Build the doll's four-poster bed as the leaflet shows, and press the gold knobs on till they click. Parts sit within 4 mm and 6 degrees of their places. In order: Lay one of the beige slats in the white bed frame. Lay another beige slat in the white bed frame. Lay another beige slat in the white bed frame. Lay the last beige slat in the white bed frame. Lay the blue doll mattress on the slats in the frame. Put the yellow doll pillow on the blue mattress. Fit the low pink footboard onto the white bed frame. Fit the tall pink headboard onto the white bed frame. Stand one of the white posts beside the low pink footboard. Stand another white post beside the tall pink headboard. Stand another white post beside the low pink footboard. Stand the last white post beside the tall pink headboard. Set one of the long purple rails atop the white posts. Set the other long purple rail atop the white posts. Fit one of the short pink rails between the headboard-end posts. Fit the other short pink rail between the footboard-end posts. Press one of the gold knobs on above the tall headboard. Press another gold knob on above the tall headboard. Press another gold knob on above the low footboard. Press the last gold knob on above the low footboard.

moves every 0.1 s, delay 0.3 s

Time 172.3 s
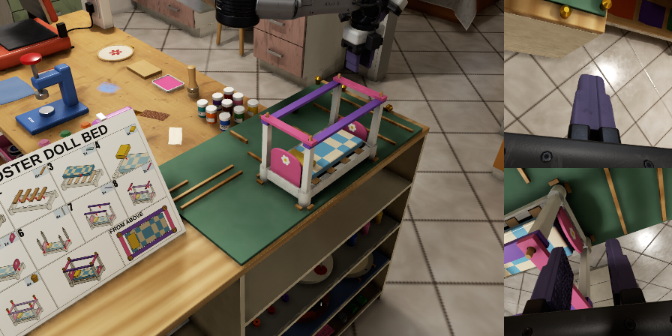C539 R572649547501600500586500550037e495596520 L600656635446579471432479570000e606598724

R504507555501519501500
R505506555500519500500
R505506555500519499500e525502529
R504507554500519500500e523503530
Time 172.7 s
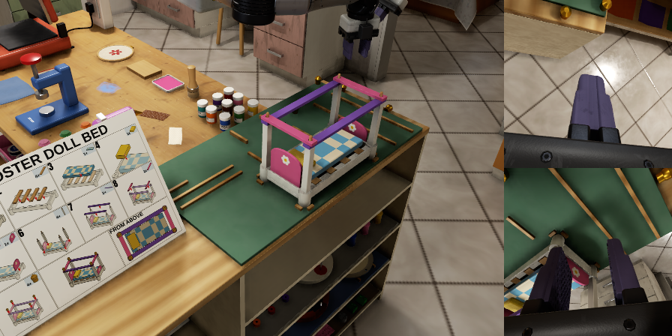C539 R574652570500600500597500525037e505598528 L600656634446579471432479570000e606598724

R504511550500519500500e521506530 Le500500500
R504516544500519500500
R502529531500515500500
R501540517501510500500
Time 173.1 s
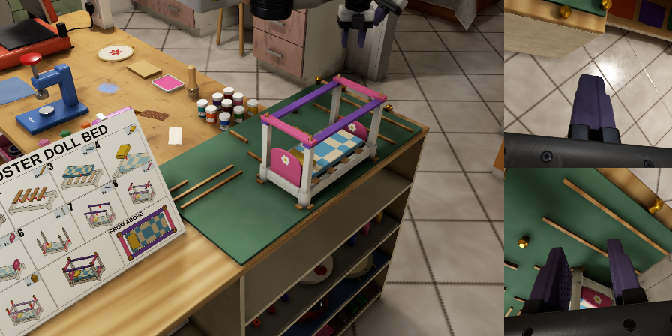C539 R576655593500600500600500498037e515600540 L600656634446579471432479570000e606598724

R500550506501505500500
R500552501
R499544500e499523507
R500532500e500514506
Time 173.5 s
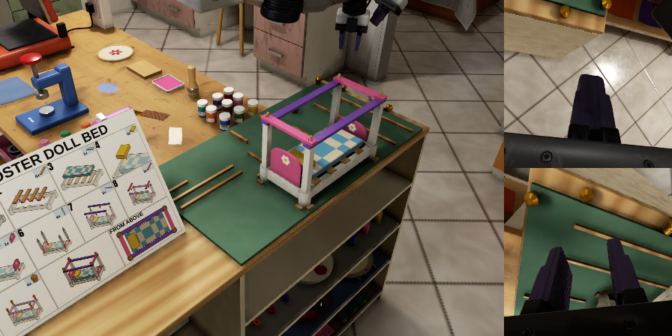C539 R577666607500600500597500476037e520607550 L600656635446579471432479570000e606598724

R500516500
R500506500
hold
hold
